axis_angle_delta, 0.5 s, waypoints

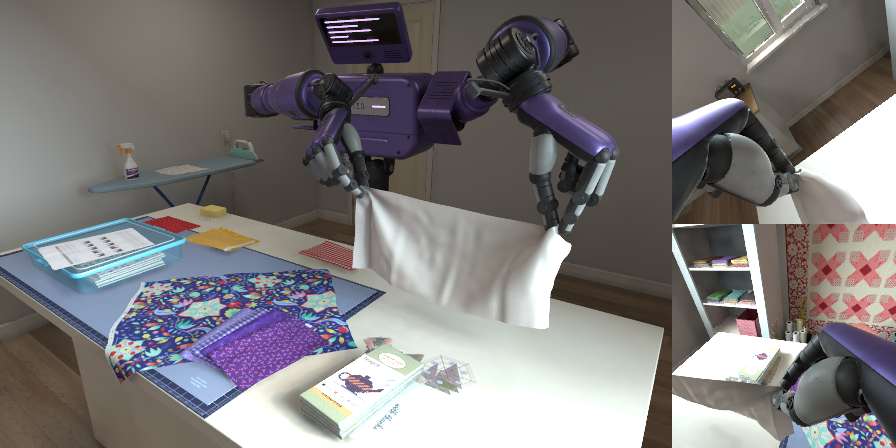R 790 459 308, -1 61 -79, 100 0 -1, 0, tips 27 82 214, 28 106 217, 12 79 110, -17 75 98, -39 73 89. L 791 923 309, 0 -1 -100, -4 -100 1, 0, tips 26 -68 218, 30 -91 220, 11 -79 110, -18 -75 98, -39 -73 89. Camera 1711 1101 591, -74 -59 -32, -62 79 -2

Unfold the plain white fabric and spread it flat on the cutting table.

right position: 0.1 0.0 -0.2; rotation: 0.40 -0.71 -0.58 0.4; gripper: 0.0; thumb: 0.2 1.8 -0.8; index: 0.3 -1.9 -0.6; middle: 0.0 0.0 0.0; ring: 0.0 0.0 -0.1; little: 0.1 0.0 0.0
left position: 0.0 0.0 0.0; rotation: 0.27 -0.96 0.01 0.1; thumb: 0.4 -3.3 -1.3; index: 0.5 3.4 -1.4; middle: 0.0 0.0 0.0; ring: 0.0 -0.1 0.0; little: 0.1 0.0 0.0
